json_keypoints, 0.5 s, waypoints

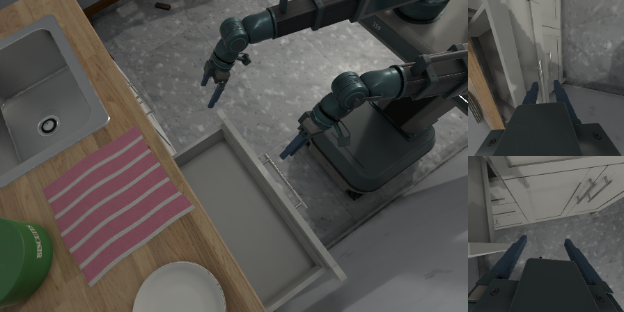R 714 -363 817, 46 -14 -88, -28 -96 0, 80. L 632 -35 838, 61 0 -79, -79 0 -61, 32. Camera 846 120 1546, -11 -32 -94, -83 55 -9
{"right": {"points": [658.4, -346.8, 922.0, 727.6, -315.1, 816.6, 699.6, -411.1, 816.8]}, "left": {"points": [558.1, -34.4, 932.5, 611.1, -34.5, 821.7, 652.2, -34.6, 853.5]}}

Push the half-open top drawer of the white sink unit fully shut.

{"right": {"points": [656.6, -346.2, 892.7, 727.6, -315.1, 788.4, 699.7, -411.1, 788.6]}, "left": {"points": [556.6, -34.0, 903.0, 611.5, -34.1, 793.1, 652.1, -34.2, 825.7]}}
